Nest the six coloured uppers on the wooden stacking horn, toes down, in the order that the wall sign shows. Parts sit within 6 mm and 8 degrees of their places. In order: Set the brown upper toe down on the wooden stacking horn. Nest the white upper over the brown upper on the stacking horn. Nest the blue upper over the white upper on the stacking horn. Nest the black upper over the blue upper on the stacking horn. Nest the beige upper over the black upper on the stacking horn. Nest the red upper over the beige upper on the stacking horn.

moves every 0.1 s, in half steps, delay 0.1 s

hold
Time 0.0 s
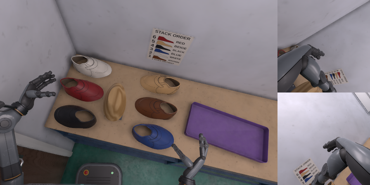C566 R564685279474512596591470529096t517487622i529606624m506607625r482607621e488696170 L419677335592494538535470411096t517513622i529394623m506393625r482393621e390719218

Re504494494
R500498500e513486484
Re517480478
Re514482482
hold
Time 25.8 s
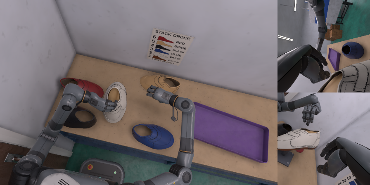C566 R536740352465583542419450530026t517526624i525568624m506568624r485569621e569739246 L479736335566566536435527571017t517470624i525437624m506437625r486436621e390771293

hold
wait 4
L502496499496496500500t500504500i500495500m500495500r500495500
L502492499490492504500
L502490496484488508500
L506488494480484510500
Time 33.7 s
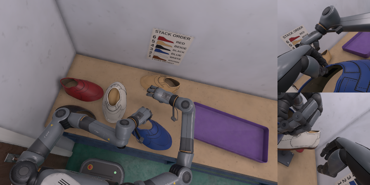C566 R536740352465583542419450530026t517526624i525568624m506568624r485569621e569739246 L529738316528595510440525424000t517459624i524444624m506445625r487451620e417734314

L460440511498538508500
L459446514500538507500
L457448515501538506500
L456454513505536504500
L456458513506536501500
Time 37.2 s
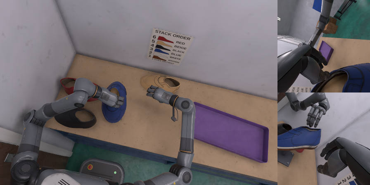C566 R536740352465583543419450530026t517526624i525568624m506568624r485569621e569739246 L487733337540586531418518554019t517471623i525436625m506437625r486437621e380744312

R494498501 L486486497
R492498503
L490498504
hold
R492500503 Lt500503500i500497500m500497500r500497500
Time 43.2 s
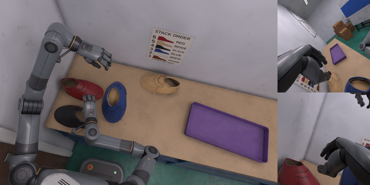C566 R439756341468570564512437576026t517526624i525568624m506568624r485569621e535764269 L471678359535594498409534522026t517474623i525432625m506432625r486432621e392701319

R473566456472508485500e456522501
R481548465478506488500e468516501
R488532477486504492500
R495516489492502495500
hold
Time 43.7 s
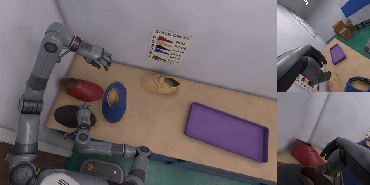C566 R434769332480584550511451587026t517526624i525568624m506568624r485569621e525769270 L471678359535594498409534522026t517474623i525432625m506432625r486432621e392701319

hold
hold
R499514506
R496530512t500503500i500498500m500498500r500496500
R494548518t500506500i500496500m500496500r501494500
R492554521500498500500e501502497
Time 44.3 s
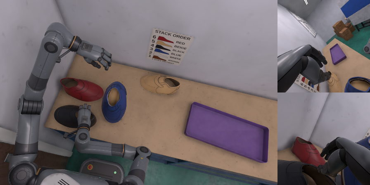C566 R433773333481585549511452587025t517526624i525568624m506568624r486568621e525770269 L471678359535594498409534522026t517474623i525432625m506432625r486432621e392701319

R491550520t500505500i500496500m500496500r501494500
R493534519t500504500i500496500m500496500r501494500
R495518510t500504500i500496500m500496500r501494500
Rt500504500i500496500m500496500r501494499
Rt500504500i500496500m500496500r501494499
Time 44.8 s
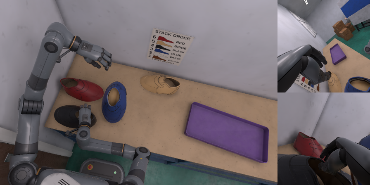C566 R431784338480585549510452587011t517534624i525562624m506562624r486558621e524771269 L471678359535594498409534522026t517474623i525432625m506432625r486432621e392701319

Rt500504500i500496500m500496500r500495500
Rt500504500i500496500m500496500
Rt500505500i500496500m500496500
Rt500500499i500495500m500495500
Rt501507497i500497498m500499499
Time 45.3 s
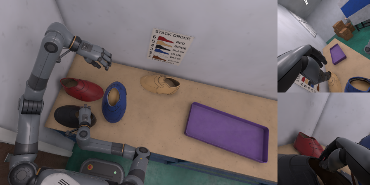C566 R431784338480585549510452587002t517538624i524557625m506556625r487552621e524771268 L471678359535594498409534522026t517474623i525432625m506432625r486432621e392701319

R500488500t502519492i499491495m500496497
R497474499t504530486i499486493m500494496
R496454500t505531485i499485493m500492496r500496498
R496440500r500494497e489486521
R494432501t505529486e487482525
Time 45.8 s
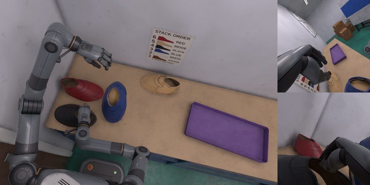C566 R431780338480585549510452587000t516540623i524555624m506556624r487553622e523770270 L471678359535594498409534522026t517474623i525432625m506432625r486432621e392701319

R494434501e483484522
R494446499r500496498e485488518
R497464499e490492514
R498480501e494496506
R500492500e498498501
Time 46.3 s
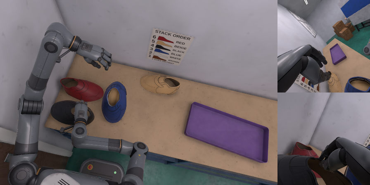C566 R430765338480585549510452587000t516540623i524555624m506555624r487551621e520766275 L471678359535594498409534522026t517474623i525432625m506432625r486432621e392701319

hold
hold
R500482500499496498500
R502462499500490493500
R502438496502484487500
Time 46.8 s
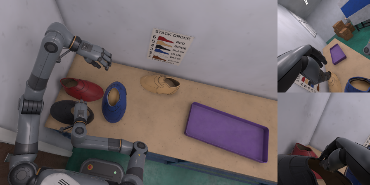C566 R429762338480585548509452587000t516540623i524555624m506555624r487551621e520766276 L471678359535594498409534522026t517474623i525432625m506432625r486432621e392701319

R506424494501478483500e510460531
R508416490499474479500e517452534
R513416490501470478500
R515420491502468480500
R518428491502468480500
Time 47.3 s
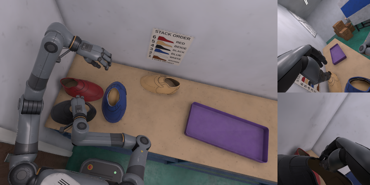C566 R431743336485588545482453586000t516540623i524555624m506555624r487551621e523755283 L471678359535594498409534522026t517474623i525432625m506432625r486432621e392701319

R520436490503468482500
R521440492501466483500
R525444494502466485500
R529450494502466485500
R532456494505466485500
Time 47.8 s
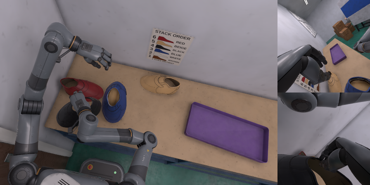C566 R437726334486590542449457575000t516540623i524555624m506555624r487551621e530745286 L471678359535594498409534522026t517474623i525432625m506432625r486432621e392701319

R533460496504466488500
R536464497504464488500
R538468497506464487500
R541472498507464489500
R542476500505466490500t506529486i499484493
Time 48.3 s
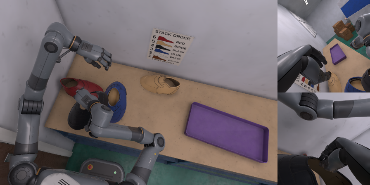C566 R446716333484590541423463551000t516541623i524555624m506555624r487551620e539740284 L471678359535594498409534522026t517474623i525432625m506432625r486432621e392701319

R545482500508466490500
R546486502508464490500
R549492503509464492500
R550498504511466491500
R549508507512466493500
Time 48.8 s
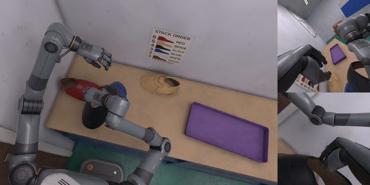C566 R457712334478589541407468520000t517541623i524556624m506555624r487551620e546739279 L471678359535594498409534522026t517474623i525432625m506432625r486432621e392701319

R547514511514466492500
R541530513514466492500
R531546516513470494500
R520568521510480496500
R510580524507492496500
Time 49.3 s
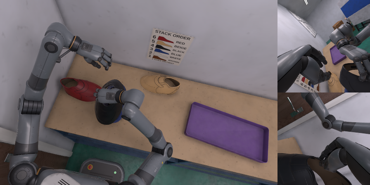C566 R468718336469585543405473486000t517541623i524556624m506555624r487551620e549743275 L471678359535594498409534522026t517474623i525432625m506432625r486432621e392701319

R506576522
R503560517t504522491i499487495m500494497r500498499
R503544512502502499500t501508497i500496498m500498499r500499500
R501532509t500499500i500501500m500501500r500501500
R500516504502500499500t500499500i500501500r500502500
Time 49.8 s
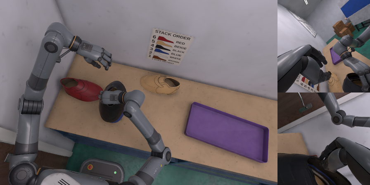C566 R470736342469584544405474482000t517540623i524556624m506555624r487550620e549752269 L471678359535594498409534522026t517474623i525432625m506432625r486432621e392701319

Rt500498500i500501500m500502500r500503500
R502498499t500498500i500502500m500502500r500503500
R503494498t500492500i501505500m500506500r499507500
R506486494t500490500i501507500m500506500r499508500
R508478486i500504500m500504500r499509501
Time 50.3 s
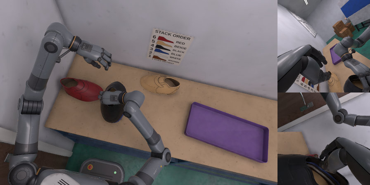C566 R470737342469584545405475482006t517537623i525560624m506559624r487555620e549753269 L471678359535594498409534522026t517474623i525432625m506432625r486432621e392701319

R512468481t500497500i500501500
R513462480
R510466482r500501500
R508476486
R505486492
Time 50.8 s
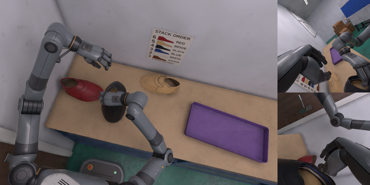C566 R473729338469584545405475482017t517530623i525564624m506563624r486564621e551750268 L471678359535594498409534522026t517474623i525432625m506432625r486432621e392701319

hold
hold
hold
R507486496499504503500t500496500i500505500m500505500r500505500 L508504509503498493500
R516470492499510506500 L518510522505494490500
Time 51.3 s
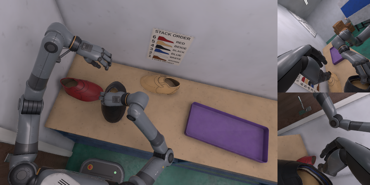C566 R474727337469584545405475482017t517530623i525564624m506563624r486564621e551749269 L471678359535594498409535522026t517474623i525432625m506432625r486432621e392701319

R537460498498518508500 L531516535508490483500
R558462506496524512500i500501500 L540520546514486477500
R578474520495530515500 L544522553515482472500
R587490531493532516500 L545520554517482471500
R592506539493534516500 L541518552517482471500
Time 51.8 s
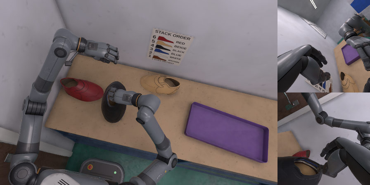C566 R488719339471582549406465503025t517526623i525568624m506568624r486568621e556748264 L481682371552584512415550516026t517474623i525432625m506432625r486432621e392709319

R596516544495534515500 L538516550518480468500
R595522547495534515500 L533516546515480467500
R593528548495534515500 L526514543515480467500
R589534549495534515500 L520512540514478470500
R588538551493534516500 L513514539512478469500
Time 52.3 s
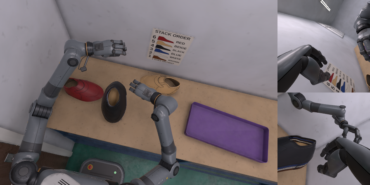C566 R513724352475581553418453533025t517526623i525568624m506568624r485568621e559753255 L491685384570563534430571511026t517474623i525432625m506432625r486432621e394723319

R585540551494532513500 L505516535509478469500e495554489
R585544551494534513500 L498520534509476469500
R583544550495534515500 L488524531505474471500
R583546550495534515500 L476530529503474470500
R581548551494534513500 L463540528501474471500
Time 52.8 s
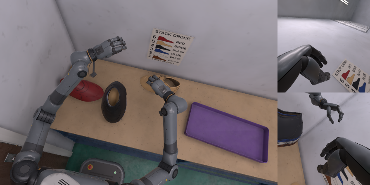C566 R536736366480581555440446558025t517526623i525568624m506568624r485568621e558756252 L491690394574540554451587503026t517474623i525432625m506432625r486432621e393738316

R578550553494534513500 L451550528498472473500
R578550553494534513500 L439562526495470477500
R576552554494534513500 L428570524493470481500
R573554554495534515500 L422576518491472485500
R570554553495536515500 L420580512488474488500e513570438
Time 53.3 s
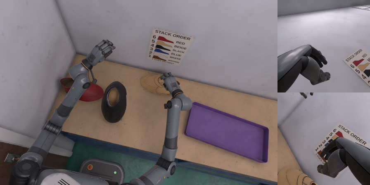C566 R558749380486583555468444577025t517526623i525568624m506568624r485568621e555757255 L475704401565527571472595489026t517474623i525432625m506432625r486432621e397760304

R566556553494536513500 L422582506487476494500
R561556554494534513500 L422582503486478497500
R549554549494532513500 L423580498486478500500e500544443
R538548542495530510500 L425580492487480501500e490540445
R523538533497522507500 L426580487486482504500e487536445
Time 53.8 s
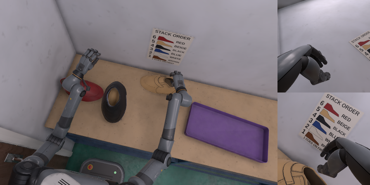C566 R574763392492584553498446584025t517526623i525568624m506568624r485568621e550755265 L455724403551533579480594474026t517474623i525432625m506432625r486432621e398776288

R510528524499512503500 L427578484484482505500e479532447
R501514513498506501500 L425578478484482505500e467528447
R499502506500502500500 L426576475485484507500e463524448
L427576472485484509500e457520446
L428574467483484511500e451516448
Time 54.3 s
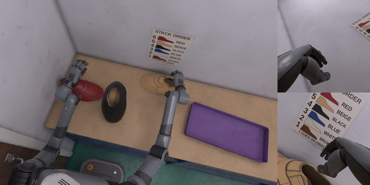C566 R577769398495585552510448585025t517526623i525568624m506568624r485568621e546754270 L433747397535547581482588457026t517474623i525432625m506432625r486432621e392784273

L430574463483484511500e460514443
L431572460481486512500e473512441
L437564459483486511500e481510443
L443556460484486512500e485508448
L454544467487490510500e489506460
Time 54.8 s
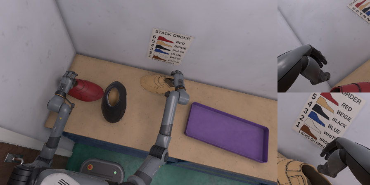C566 R577769397495585553509448585025t517526623i525568624m506568624r485568621e546754270 L414767387518562576480578441026t517474623i525432625m506432625r486432621e382788258

L468532475490494506500e492504472
L484516486495496503500e495502484
Le500500496
hold
hold
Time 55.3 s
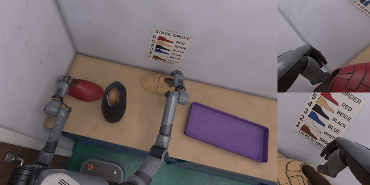C566 R577769398495585553509448585025t517526623i525568624m506568624r485568621e546754270 L408772383512567573480574436026t517474623i525432625m506432625r486432621e380789251

R497516507
R492534514t500502500i500498500m500498500r500497500
R489550523t500504500i500496500m500496500r500495500
R490556530i500496500
R491548527t500503500i500496500m500496500r500495500 L498500501
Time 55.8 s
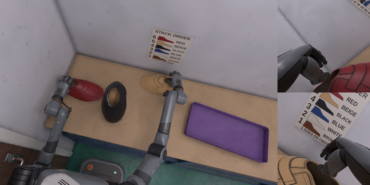C566 R576775400495585553510448585022t517528623i525566624m506566624r486566621e544753273 L408772383512567573480574436026t517474623i525432625m506432625r486432621e381789251

R495530519t500503500i500496500m500496500r500495500
R498514508i500496500m500496500r500495500
R501504502t500503500i500495500m500496500r500495500
Rt500503500i500495500m500496500r500495500 L502500499
Rt500503500i500495500m500496500r500495500
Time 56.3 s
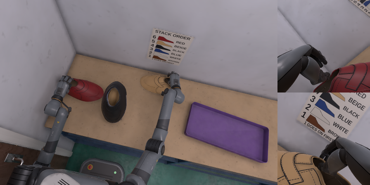C566 R575783405495585553509448585011t517532623i525560625m506560624r486558621e540749278 L408772383512567573480574436026t517474623i525432625m506432625r486432621e380789251

Rt500503501i500501500m500496501r500495500
Rt500503500m500496500r500496500
Rt500504500m500501500r500499500
R499500498t499505500i500501500
R500490500m500501500
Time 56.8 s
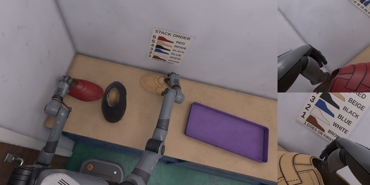C566 R575783405495585553509448585005t517537623i525560625m506557625r487554621e540749278 L408772383512567573480574436026t517474623i525432625m506432625r486432621e380789251

R500474500t500505500
R500452500t501510496i499493498m500496499r500497499
R500438500t503522490i499487495m500493497r500495498
R500430500t504530484i499483493m500490495r500494497
R500430500m500492496r500497498
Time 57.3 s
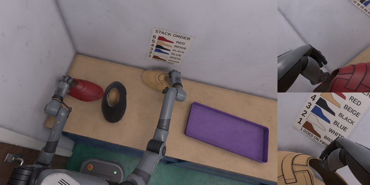C566 R575773405495585553509448585000t517541623i524557624m506556624r487552621e542749277 L408772383512567573480574436026t517474623i525432625m506432625r486432621e380789251

R500446500i499484493m500491496r500497499
R500464500t504527486r500498499
R500480500
Rr500497499
hold
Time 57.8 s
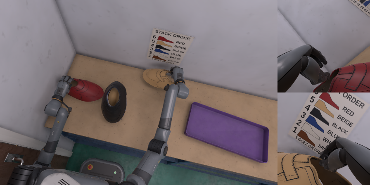C566 R575762405495585553509448585000t517542623i524557624m506556624r487552620e543747277 L408772383512567573480574436026t517474623i525432625m506432625r486432621e380789251

hold
R498488497497496499500
R496474493496488498500
R489456483496480493500
R482442471495474491500
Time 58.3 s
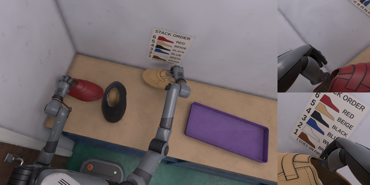C566 R575759404493586551504449586000t517542623i524557624m506556624r487551620e544745278 L408773383512567573480574436026t517474623i525432625m506432625r486432621e380789251

R474432457495470491500
R465426447495466491500
R458426439495464491500
R453426435495464491500
R451430432495466491500
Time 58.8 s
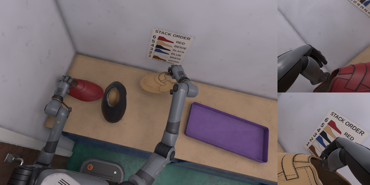C566 R566741391487589544474454585000t517542623i524557624m506556624r487551620e552742273 L408772383512567573480574436026t517474623i525432625m506432625r486432621e380789251

R450434430496466493500
R448434431497464495500
R445438430499464494500
R441440431500466496500
R439442432500466496500
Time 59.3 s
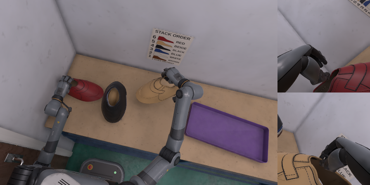C566 R552724372481591537445459573000t517542623i524557624m506556624r487551620e557740267 L408772383512567573480574436026t517474623i525432625m506432625r486432621e380789251

R437444433501466497500t503526487i499483493
R435446432502466496500
R430450433502466496500
R427452435505466497500
R422454438506466499500
